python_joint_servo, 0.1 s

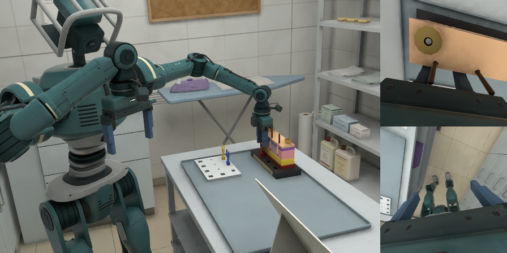R joints 97 34 -66 106 -76 115 -103, 396 -128 1229, 0 0 -100, 0 -100 0, 110. L joints 67 95 -91 80 97 -67 39, 302 635 945, -1 0 -100, 82 -57 0, 42. Torso joints 491. Base. Camera 1110 -698 1573, -63 70 -33, 75 65 -6
right.servo_j([1.686, 0.588, -1.143, 1.849, -1.323, 2.010, -1.804])
right.gripper.move(0.110)
left.servo_j([1.176, 1.656, -1.594, 1.397, 1.684, -1.177, 0.676])
left.gripper.move(0.042)
torso.move(0.491)
base.move(0.000, 0.000, 0.000)

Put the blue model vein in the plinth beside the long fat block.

right.servo_j([1.686, 0.589, -1.143, 1.851, -1.323, 2.010, -1.803])
left.servo_j([1.193, 1.685, -1.557, 1.431, 1.670, -1.228, 0.688])
